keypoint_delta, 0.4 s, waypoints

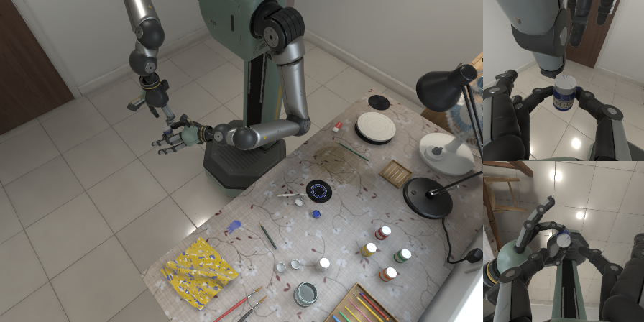R -275 751 681, 1 100 0, -79 1 61, 46, tips 0 -32 145, 23 102 129, 0 31 147, -23 102 129. L -270 828 681, -91 30 29, 31 1 95, 27, tips 0 24 145, 23 -78 145, 0 -20 146, -23 -78 145. Camera 965, 0 83 55, 100 0 0

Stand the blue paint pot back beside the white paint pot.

R500498500496501503503500498t500500500i500500500m500500500 L500500500495500485505500514t500485495i500500500m500524489r500499500
